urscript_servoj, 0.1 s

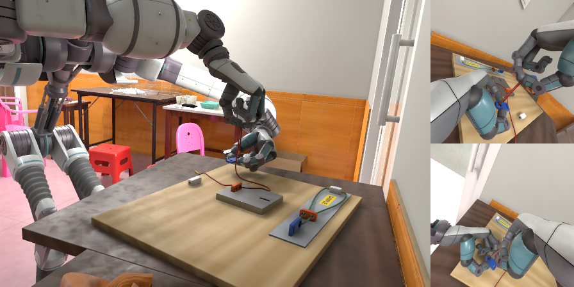R joints 134 24 -92 106 61 -80 76, 757 96 916, 0 -2 -100, 99 16 0, 0, tips 24 49 133, 28 64 136, 9 56 79. L joints 93 58 -70 105 123 -21 22, 751 87 827, -17 -91 -37, -98 18 0, 7, tips 24 -37 134, 27 -74 135, 9 -56 79. Torso joints 272. Base. Camera 1256 -577 1078, -63 74 -24, 75 66 6
servoj([2.3456, 0.4156, -1.6027, 1.8505, 1.0673, -1.3959, 1.3271]) # right
rq_move(255) # right
set_thumb([0.024, 0.049, 0.133]) # right
set_index([0.028, 0.064, 0.136]) # right
set_middle([0.009, 0.056, 0.079]) # right
servoj([1.6234, 1.0203, -1.2218, 1.8373, 2.1435, -0.3691, 0.3841]) # left
rq_move(239) # left
set_thumb([0.024, -0.037, 0.134]) # left
set_index([0.027, -0.074, 0.135]) # left
set_middle([0.009, -0.056, 0.079]) # left
set_torso([0.272])
set_base([0.000, 0.000, 0.0000])

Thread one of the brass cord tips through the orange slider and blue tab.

servoj([2.3338, 0.4162, -1.6079, 1.8532, 1.0530, -1.3909, 1.3327]) # right
set_thumb([0.025, 0.053, 0.131]) # right
set_index([0.029, 0.059, 0.133]) # right
rq_move(255) # left
set_thumb([0.025, -0.044, 0.132]) # left
set_index([0.028, -0.069, 0.133]) # left
set_base([0.000, 0.000, -0.0001])
